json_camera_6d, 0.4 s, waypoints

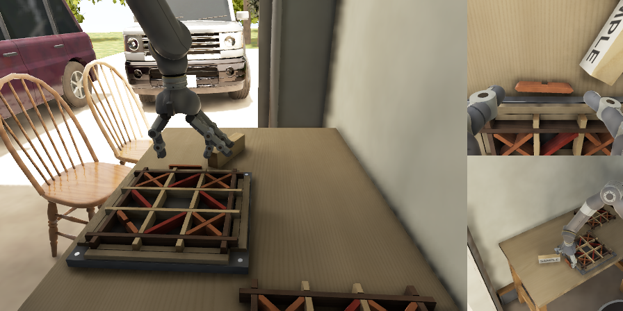R -135 -12 787, 4 90 44, 99 1 -12, 105, tips 0 -65 176, 30 122 159, 0 63 178, -30 125 157. Base. Camera 396, -3 -90 -44
{"arm": {"position": [-0.135, -0.012, 0.787], "rotation": [0.115, -0.442, 0.890, 0.992, 0.012, -0.122], "gripper": 0.105, "thumb": [0.000, -0.065, 0.176], "index": [0.030, 0.122, 0.159], "middle": [0.000, 0.063, 0.178], "ring": [-0.030, 0.125, 0.157]}, "base": [0.000, 0.000, 0.000]}

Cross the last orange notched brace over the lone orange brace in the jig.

{"arm": {"position": [-0.134, 0.019, 0.795], "rotation": [0.117, -0.442, 0.889, 0.992, 0.013, -0.124], "gripper": 0.103, "thumb": [0.000, -0.064, 0.176], "index": [0.030, 0.125, 0.157], "middle": [0.000, 0.062, 0.178], "ring": [-0.030, 0.125, 0.157]}, "base": [0.000, 0.000, 0.000]}
